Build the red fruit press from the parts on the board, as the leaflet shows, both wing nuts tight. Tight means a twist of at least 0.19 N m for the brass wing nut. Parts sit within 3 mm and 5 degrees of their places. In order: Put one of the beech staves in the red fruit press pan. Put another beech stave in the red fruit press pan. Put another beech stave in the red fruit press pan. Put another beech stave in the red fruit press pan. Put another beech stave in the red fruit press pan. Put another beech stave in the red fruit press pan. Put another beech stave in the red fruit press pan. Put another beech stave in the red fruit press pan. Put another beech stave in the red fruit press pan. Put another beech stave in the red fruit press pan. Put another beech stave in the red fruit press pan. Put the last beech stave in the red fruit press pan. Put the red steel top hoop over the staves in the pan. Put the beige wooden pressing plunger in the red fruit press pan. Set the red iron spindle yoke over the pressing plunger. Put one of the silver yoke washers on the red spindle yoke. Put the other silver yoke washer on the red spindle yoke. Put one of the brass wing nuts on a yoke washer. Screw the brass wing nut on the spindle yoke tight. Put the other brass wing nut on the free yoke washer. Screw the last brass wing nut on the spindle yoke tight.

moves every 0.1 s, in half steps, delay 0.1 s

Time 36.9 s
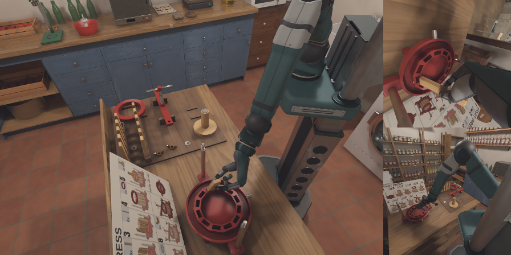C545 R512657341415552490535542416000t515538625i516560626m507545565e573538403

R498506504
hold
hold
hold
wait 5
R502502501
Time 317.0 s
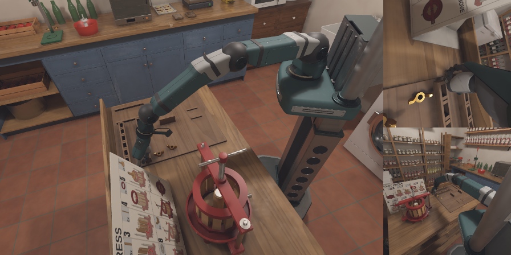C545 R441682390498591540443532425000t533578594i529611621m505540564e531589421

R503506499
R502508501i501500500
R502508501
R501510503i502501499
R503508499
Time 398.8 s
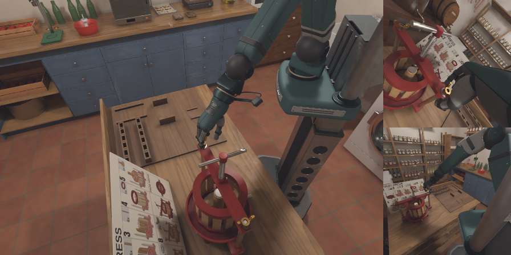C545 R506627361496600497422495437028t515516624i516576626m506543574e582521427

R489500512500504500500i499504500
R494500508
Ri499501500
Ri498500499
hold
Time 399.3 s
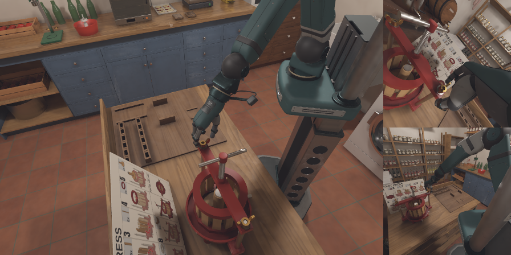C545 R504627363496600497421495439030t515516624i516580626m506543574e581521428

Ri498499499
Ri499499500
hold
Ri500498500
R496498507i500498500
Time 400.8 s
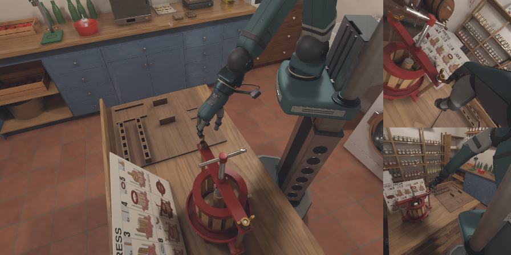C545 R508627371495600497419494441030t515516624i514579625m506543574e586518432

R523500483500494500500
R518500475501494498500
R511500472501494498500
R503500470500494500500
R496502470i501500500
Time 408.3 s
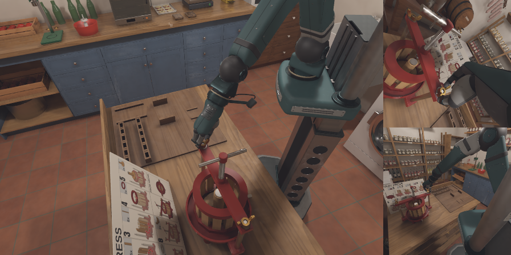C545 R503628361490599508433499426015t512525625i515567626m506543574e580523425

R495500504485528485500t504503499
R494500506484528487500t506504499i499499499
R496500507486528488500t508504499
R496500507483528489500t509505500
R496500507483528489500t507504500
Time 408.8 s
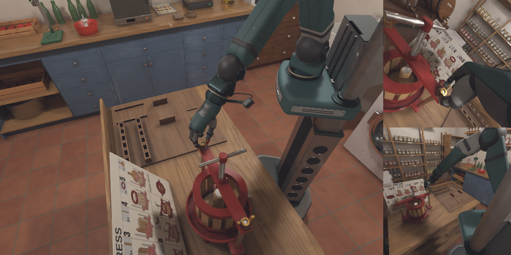C545 R502628361502600495416499445015t510525624i516567625m506543574e579523426

R497500510482528491500t506507499i500495499m500500499
R495500509481530490500t507511498i501490498m500500497
R497500510480530491500t508512498i501489498
R496500512479528493500t509511498i500490498m500500497
R498500512477530492500t509510499i499493498m500500497
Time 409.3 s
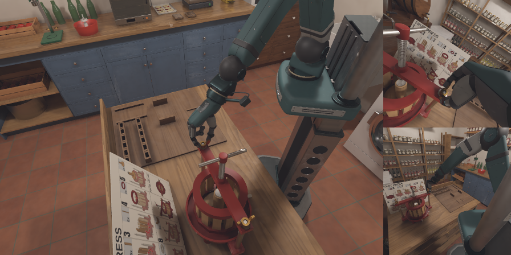C545 R503628361507597476405499468011t506527623i517564625m506543572e580522427

R497500510476530494500t509507499i499498499m500500497
R495502509478524495500t510504500i499500499m500500497
R496502512481520497500t511503501i499501500m500500497
R496502512483518498500t511502501i498502500m500501498
R496502512485516499500t511501501m500501501
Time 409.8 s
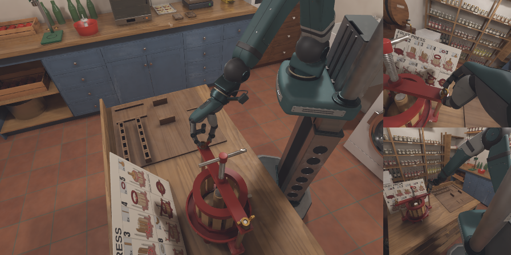C545 R503628361504590456401499489009t504529623i518562624m506543567e580521428

R494502511489512499500i498502500
Rt512500501m500500503
Rm500499503
Rt512501501
Rt512503501i498499500m500500501
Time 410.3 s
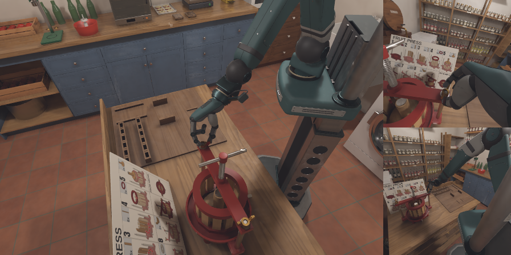C545 R503628361502587451400498494010t503528622i518563625m506543570e581521428

R496504512495508497500t512505501i498498500m500500499
R495504513488512498500m500500497
R497504514485514499500t512503501i498499500m500500497
R497506514483516498500t512502501i498500500
R495506513488512498500t513501501i498501499m500500501
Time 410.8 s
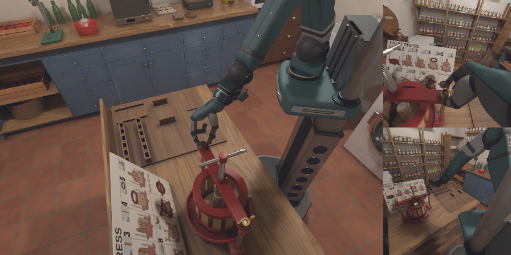C545 R503627361499583444400498500010t502529622i518563625m506543568e581521428

hold
Rt514500502i497501500m500500503
hold
Rt513502502i499499500
R493506512505500498500t513501502i499500500m500500501
R493504512514494499500t512498502i498503500m500500502
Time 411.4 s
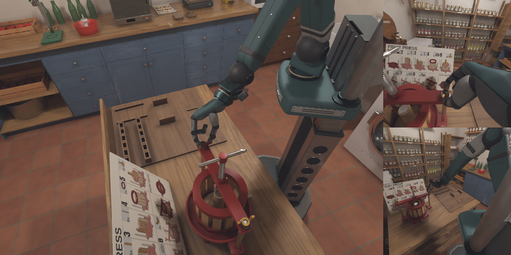C545 R503627361497581442400499502009t501529622i518564626m506543571e580521428

R493502510519490499500t512495502i498506500m500500503
R492502507519488499500t512494502i498506500m500500503
R492502507518486501500i497508500
R494500506517486502500t512494502i496509501
R495500504517486502500t514495501i496508500
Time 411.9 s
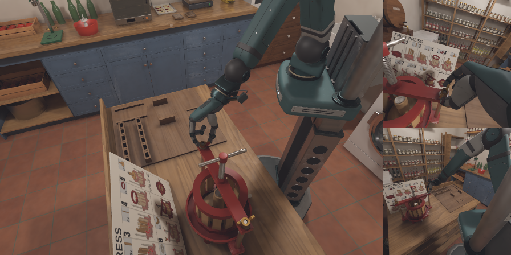C545 R503628361503590456401498489015t507526623i518567625m506543574e580521428

R496500503518486501500t514495501i496507500
R496488503512490499500t514497500i496504499
R499470502t511498500i497502499
R499452502t502508499i500495499
R498442504t496518497i503485498m500500497
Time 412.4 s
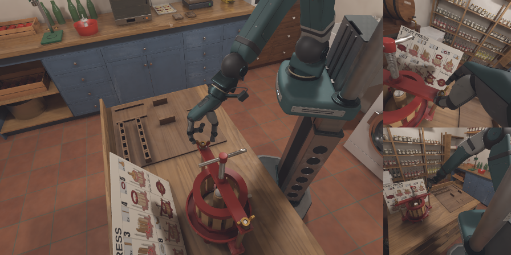C545 R502624362506594465402499480025t522520624i514576625m506543574e581521429

R498456504t496525494i504477495
R500482500t497497501i500502501m500500499
Ri499508502m500500502
R500500500
Rt499493501
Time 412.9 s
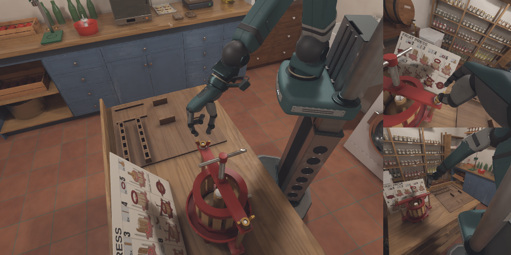C545 R502617362506594465402499481014t516527624i515569625m507543573e585519432

R503480504t500485500i500513500
R504452505503498499500t500475500i500525500
R517436514509492500500t500468499i500530499
R536436526516484500500i500522499
R551444536522480498500t500485498
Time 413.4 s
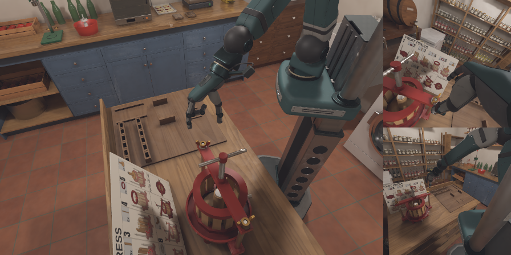C545 R505606364507595470403500477058t515497625i515597625m507543574e590517435

R557454542524476497500i500505499
R559460543524474497500
R560460544525472495500
R560460544525472495500
R560462544523472494500
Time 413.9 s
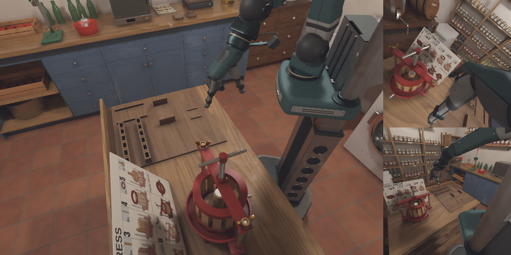C545 R520594377513599493411509456072t515488623i515605624m507543574e604513445

R557464542522472493500
R551468536519474494500
R532478524514482496500
R513490509
hold
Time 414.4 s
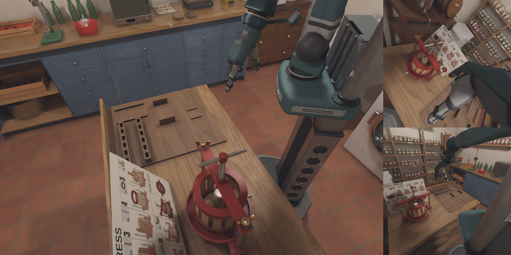C545 R533586387516598512422520441072t515488623i515605624m507543574e614513453

hold
hold
hold
hold
hold
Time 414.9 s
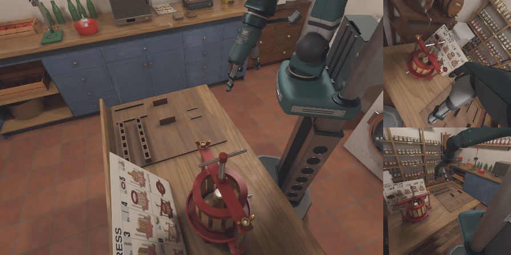C545 R533586387516598512422521441072t515488623i515605624m507543574e614513453

hold
hold
hold
hold
hold
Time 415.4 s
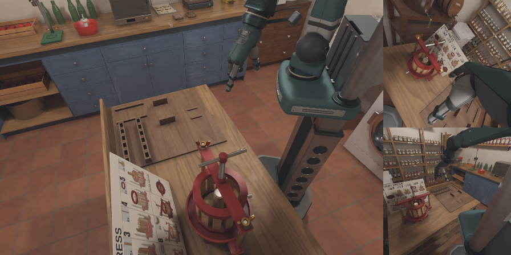C545 R533586386516598512422521441072t515488623i515605624m507543574e614513453

done
